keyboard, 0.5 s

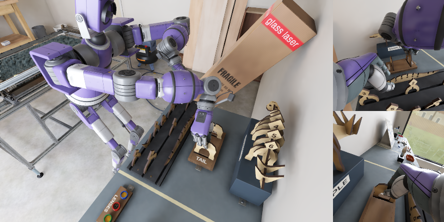R 142 556 384, 21 96 -18, -55 -3 -83, 0, tips 15 37 125, 16 55 126, 6 43 68, -10 41 60. L 61 492 605, -14 90 -41, -93 3 37, 14, tips 15 -26 124, 15 -67 125, 7 -44 74, -10 -40 66. Base. Camera 640, -2 70 72, 100 2 0

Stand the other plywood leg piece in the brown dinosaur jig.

R> d2 f6 s2 i1 q1
